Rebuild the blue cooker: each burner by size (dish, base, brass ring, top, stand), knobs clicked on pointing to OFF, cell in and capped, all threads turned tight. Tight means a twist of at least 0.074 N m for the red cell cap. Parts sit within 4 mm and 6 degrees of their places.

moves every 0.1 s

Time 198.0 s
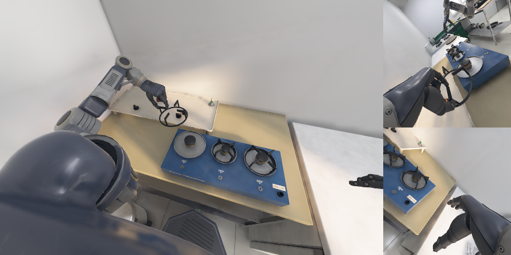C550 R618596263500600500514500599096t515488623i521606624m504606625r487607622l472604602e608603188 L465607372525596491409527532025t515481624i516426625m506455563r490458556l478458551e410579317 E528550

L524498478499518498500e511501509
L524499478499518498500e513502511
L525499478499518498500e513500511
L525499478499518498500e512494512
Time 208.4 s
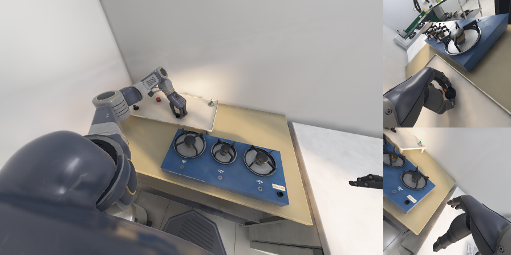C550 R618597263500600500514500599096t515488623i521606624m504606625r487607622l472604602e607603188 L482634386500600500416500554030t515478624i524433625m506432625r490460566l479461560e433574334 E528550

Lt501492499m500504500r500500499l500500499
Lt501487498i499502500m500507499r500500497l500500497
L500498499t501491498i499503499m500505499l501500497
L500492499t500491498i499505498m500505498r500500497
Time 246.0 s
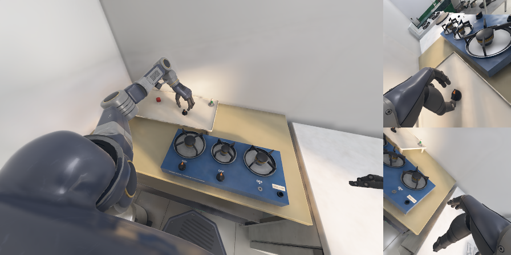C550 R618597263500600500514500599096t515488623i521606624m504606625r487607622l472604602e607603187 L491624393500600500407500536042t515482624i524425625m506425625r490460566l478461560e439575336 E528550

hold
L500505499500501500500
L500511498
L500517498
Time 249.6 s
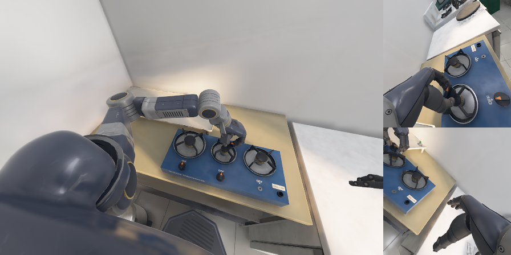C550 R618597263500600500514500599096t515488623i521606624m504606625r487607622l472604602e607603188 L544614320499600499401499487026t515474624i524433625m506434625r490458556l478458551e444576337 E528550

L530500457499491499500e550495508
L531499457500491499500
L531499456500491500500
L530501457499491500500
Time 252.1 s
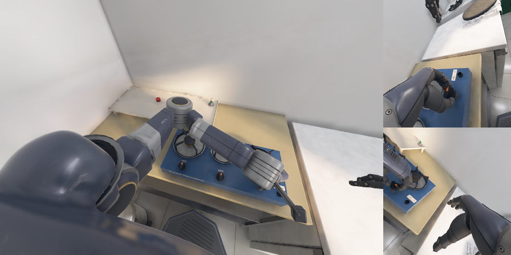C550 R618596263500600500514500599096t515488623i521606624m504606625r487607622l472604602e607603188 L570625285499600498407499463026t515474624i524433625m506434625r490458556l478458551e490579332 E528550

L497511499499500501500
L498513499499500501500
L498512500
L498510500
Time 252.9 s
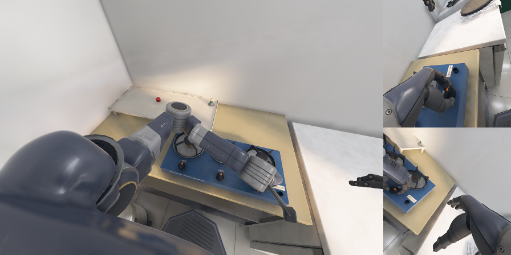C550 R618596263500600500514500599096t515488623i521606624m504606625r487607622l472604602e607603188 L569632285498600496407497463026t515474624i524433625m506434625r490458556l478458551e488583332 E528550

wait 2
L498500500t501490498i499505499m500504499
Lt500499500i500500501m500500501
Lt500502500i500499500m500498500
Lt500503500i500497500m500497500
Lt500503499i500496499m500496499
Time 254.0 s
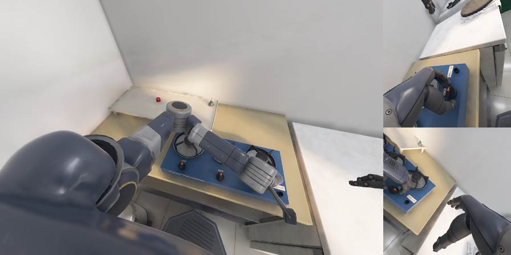C550 R618596263500600500514500599096t515488623i521606624m504606625r487607622l472604602e607603188 L569631284499600498407499463039t515481624i524426626m506426625r490460558l478459553e489582332 E528550

L498498498501542500500r500500503l500500503e477477515
L498500500499545500500r500500502l500500503
L499499501499540499500r500500502l500500502e485481509
L500498500499537499500r500500502
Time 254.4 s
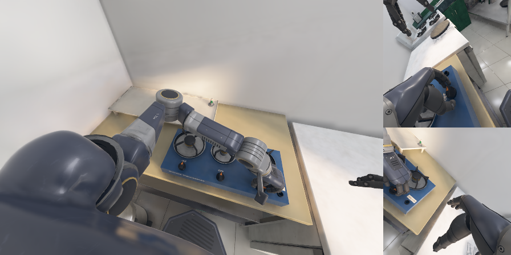C550 R618596263500600500514500599096t515488623i521606624m504606625r487607622l472604602e607603188 L569631284499600501403499525039t515480624i524426625m506426625r490460563l478460557e481573337 E528550

L500499500499536500500r500500502l501500501
L500499499499536499500r500500502l501500501
L499499499500537499500
L498499500500542500500
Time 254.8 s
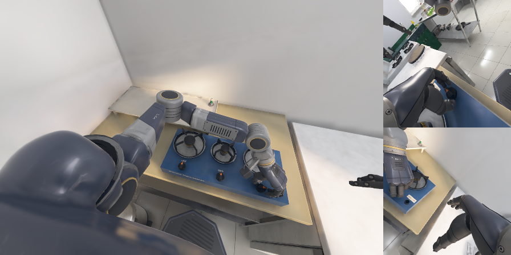C550 R618596263500600500514500599096t515488623i521606624m504606625r487607622l472604602e607603188 L569630284500600501430499572039t515480624i524426625m506426625r490460565l479460559e482575336 E528550

L498499499500547500500l500501501e530508487
L499499499500550500500
L499499499500552500500t500497500i500503500m500503500e544495478
L499499499500553500500t500490500i500505500m500505500
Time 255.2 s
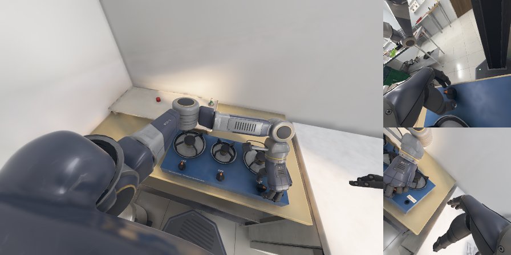C550 R618596263500600500514500599096t515488623i521606624m504606625r487607622l472604602e607603188 L569630284500600500487500599039t515480624i524426625m506426625r490460566l479461560e498577328 E528550

L499499500500551500500t500496500i500505500m500505500
L498499499500533500500t500496500i500505500m500505500e531491478
L498499500500512500500t500497500i500505500m500505500
Li499501500m500501500
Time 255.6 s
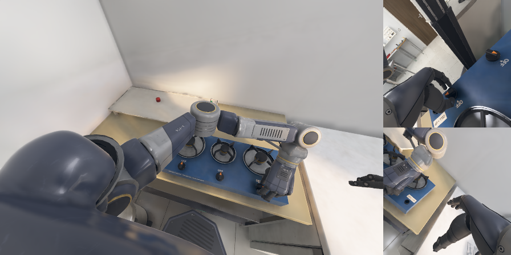C550 R618597263500600500514500599096t515488623i521606624m504606625r487607622l472604602e607603188 L569630284500600499545501589025t515474624i524433625m506433625r490460566l479461560e510574320 E528550

Lt500499500i500502500m500502500
Lt500496500i500505500m500505500
L499500499i500505500m500505500
Lt500496500i500505500m500505500
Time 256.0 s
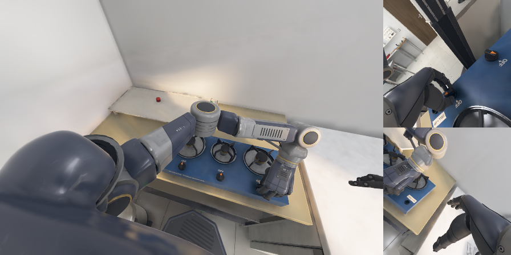C550 R618597263500600500514500599096t515488623i521606624m504606625r487607622l472604602e607603188 L569630284500600500545500589017t516470624i524438626m506438625r490460566l479461560e510574320 E528550

Lt499496500i500505500m500505500
Lt499496500i500505500m500505500
Lt500496500i500506500m500505500
Lt500495500i500501500m500501500
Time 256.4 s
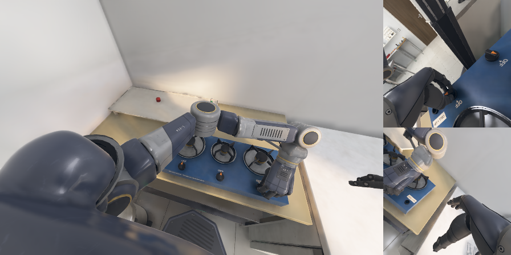C550 R618597263500600500514500599096t515488623i521606624m504606625r487607622l472604602e607603188 L569630284500600500545500589009t515466625i524442626m506442626r490460566l479461560e510574320 E528550

Lt501494498i499503498m500503498
Lt501487495i498506497m499506496r500500498l501499498
L499500500500498500500t502482493i498510496m499510495r500500497
L498500500501483500500l501500497
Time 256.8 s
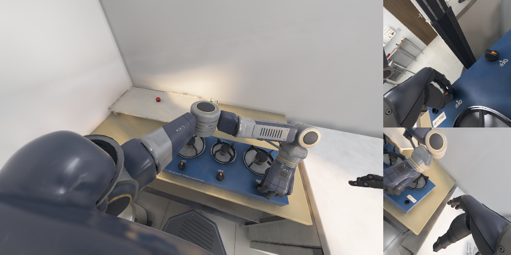C550 R618597263500600500514500599096t515488623i521606624m504606625r487607622l472604602e607603188 L569630284500600500545500589007t515464624i524442625m506443625r490460565l479461559e510574320 E528550

L498500500501465499500r500500497l500500497e469508523
L498500500500456499500r500500497
L498500500500453500500r500500497l500500498e459507523
L499500500500453500500r500500497l501499498
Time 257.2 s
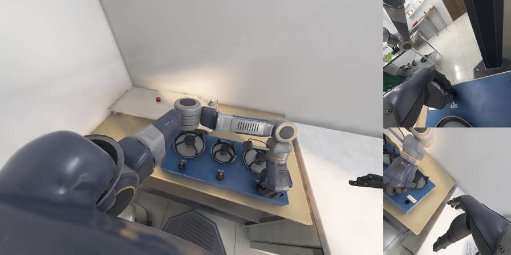C550 R618596263500600500514500599096t515488623i521606624m504606625r487607622l472604602e607603188 L569630284500600501494499600006t515464624i524443625m506443625r490460561l479461555e495577330 E528550

L499500501500454499500e463498517
L498500501500456499500r500499497l500499498
L498500501500458499500
L498500501500460500500e487481508
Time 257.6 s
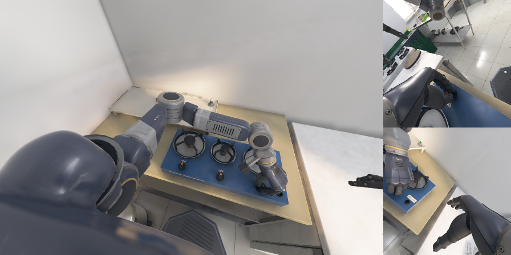C550 R618597263500600500514500599096t515488623i521606624m504606625r487607622l472604602e607603188 L569631284500600500427500568006t515464624i524443625m506443625r490460558l479459553e482575336 E528550

L498500500500463500500r499499499l500499498e492493504
L498500500501466500500e494519498
L498500501501478499500
Lr500498499
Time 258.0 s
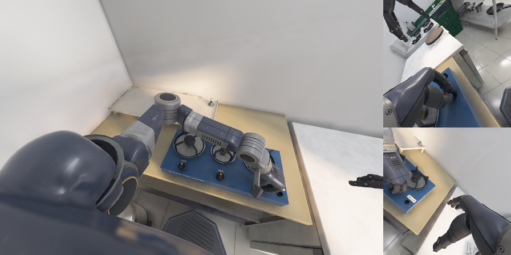C550 R618597263500600500514500599096t515488623i521606624m504606625r487607622l472604602e607603188 L569630284500600500404500528006t515464624i524443625m506443625r490459557l478458551e479577337 E528550

L498500500
hold
hold
L498500500500500501500
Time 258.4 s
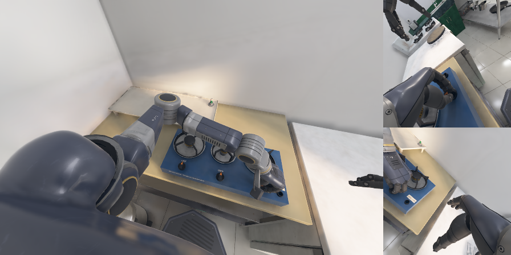C550 R618597263500600500514500599096t515488623i521606624m504606625r487607622l472604602e607603188 L569630284500600500404500527006t515464624i524443625m506443625r490457556l478458551e479577337 E528550

L498502500500499501500
L498505500
L498509500
L498512500
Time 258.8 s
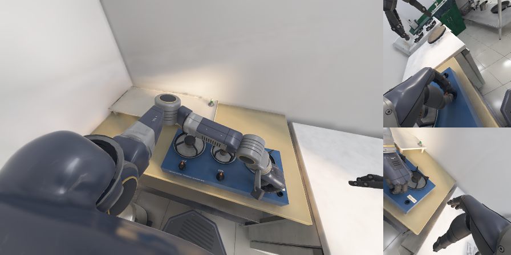C550 R618597263500600500514500599096t515488623i521606624m504606625r487607622l472604602e608603188 L570631284501600499403501526006t515464624i524443625m506443625r490457556l478458551e480578337 E528550

L498514501
hold
hold
L497509501
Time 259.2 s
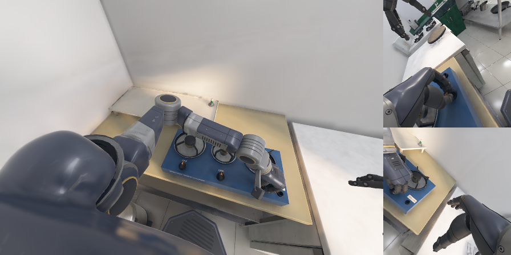C550 R618597264500600500514500599096t515488623i521606624m504606625r487607622l472604602e608603188 L570631284501600499404501526006t515464624i524443625m506443625r490457556l478458551e480578337 E528550

L497504501
L497500501
L497498501
L497497500
hold
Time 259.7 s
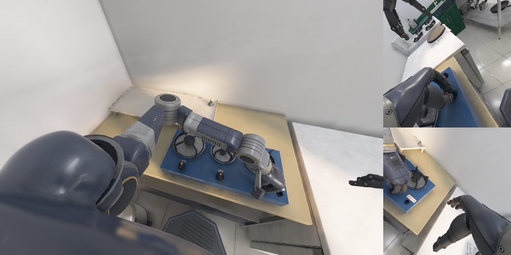C550 R618597263500600500514500599096t515488623i521606624m504606625r487607622l472604602e607603188 L569630284500600499404500526006t515464624i524443625m506443625r490457556l478458551e479578336 E528550

hold
L498499500t501488496i498508498m500507497
L498500500501501500500t500496499i499503499m500503499
Lt500501500i500499500m500499500
L498499501500501500500t500502500i500498500m500498500
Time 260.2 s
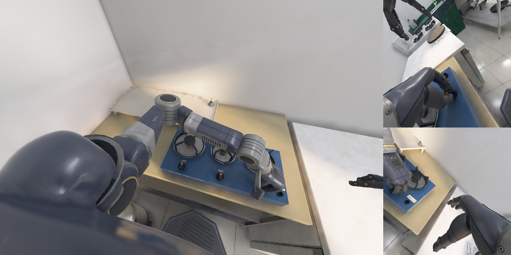C550 R618597263500600500514500599096t515488623i521606624m504606625r487607622l472604602e607603188 L569630284500600500404500527008t515465624i524442626m506442626r490457556l478458551e479578336 E528550

L498498501500501500500t500503500i500497500m500497500
L498496500t500504500i500496500m500496500
L498490499t500503500
L498482500t500502500i500497500m500497500r500501501l500501501
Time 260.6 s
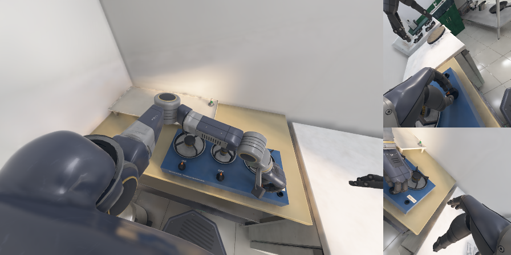C550 R618597263500600500514500599096t515488623i521606624m504606625r487607622l472604602e607603188 L569627284500600500404500527017t515469624i524437626m506437626r490457556l478458551e479577336 E528550

L497472508500498500500t500503500i500497499m500497499r500503503e496483505
L494465519500495500500r500502506l500501504e489479507
L489471533500492500500i500499500l500501504e478486507
L486483545500490500500r500500503l501501506e471491506
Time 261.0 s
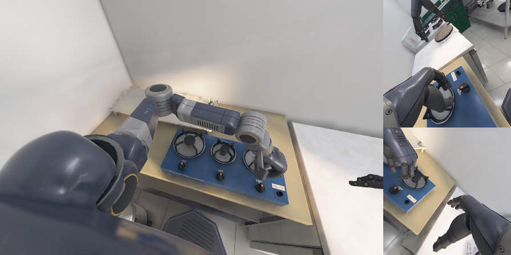C550 R618597263500600500514500599096t515488623i521606624m504606625r487607622l472604602e607603188 L566615295500600500402500519022t515471624i524435625m506434625r490460562l478460555e474570339 E528550

L484493551500488500500r500500502
L484498552500488500500r500500502l501501504
L484500551500488500500r500500502l500500502
L485499552500488500500r500500502e473499500
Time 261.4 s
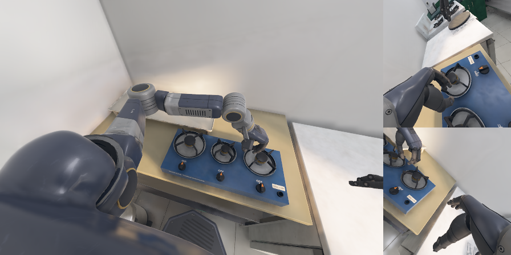C550 R618597263500600500514500599096t515488623i521606624m504606625r487607622l472604602e607603188 L560614316500600500400500502022t515471624i524435626m506434625r490460564l479461559e460570340 E528550

L485499552501488500500r500500502
L484500552501487500500
L484500552500487500500
L484499552500488500500e486499498
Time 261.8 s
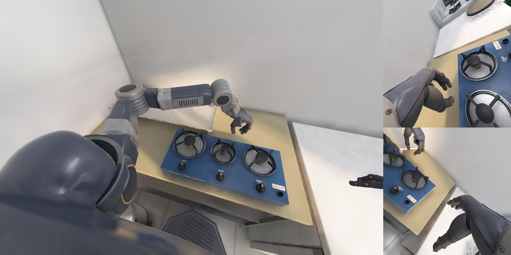C550 R618596263500600500514500599096t515488623i521606624m504606625r487607622l472604602e607603188 L553614342500600499402500481022t515471624i524435626m506434625r490460566l478461559e450570339 E528550

L484499552500488500500e490496499
L485500551501488500500
L485500551501488500500
L485499551500488500500
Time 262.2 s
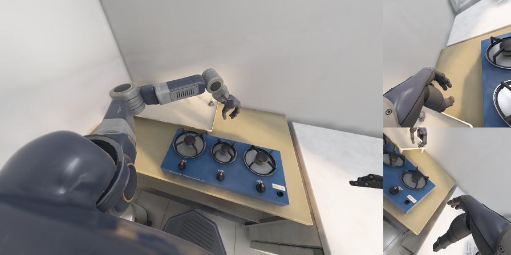C550 R618596263500600500514500599096t515488623i521606624m504606625r487607622l472604602e607603188 L547614365500600500407500463022t515471624i524435626m506434625r490460566l478461559e447570339 E528550

L484499552500487500500e503497501
L484499552501487500500e504496501
L485499551501488500500e509497502
L485499551501488500500e512498502
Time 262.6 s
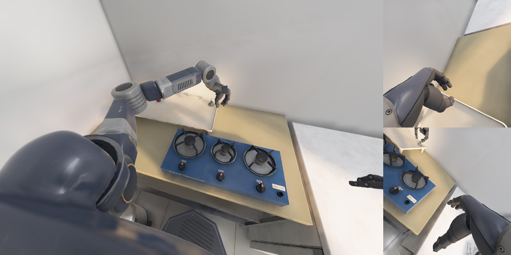C550 R618597263500600500514500599096t515488623i521606624m504606625r487607622l472604602e607603188 L541614388500600499416499446022t515471624i524435626m506434625r490460566l478461559e448569339 E528550

L485499551501488500500e517498503
L486500548501488500500e519495503
L488502541501490500500
L490503533501492500500
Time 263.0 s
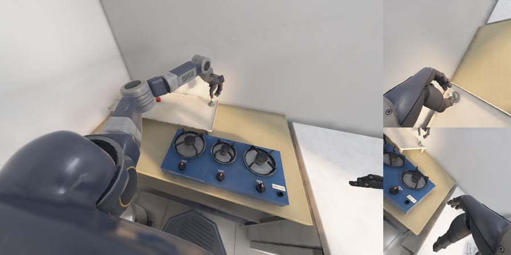C550 R618596263500600500514500599096t515488623i521606624m504606625r487607622l472604602e607603187 L536614407500600499425499434022t515471624i524435626m506434625r490460566l478461559e456567340 E528550

L493506520501495500500
L496507509
L498504503501499500500
hold
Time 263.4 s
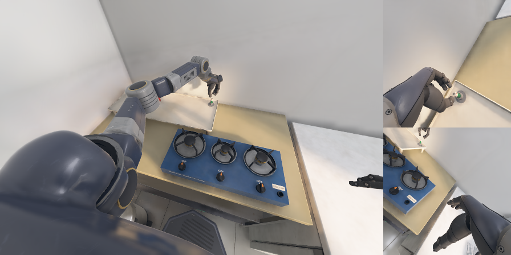C550 R618596263500600500514500599096t515488623i521606624m504606625r487607622l472604602e607603187 L534617413500600500428500430022t515471624i524435626m506434625r490460566l478461559e460568340 E528550

hold
hold
L499500499
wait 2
L499499499
hold
L499503499
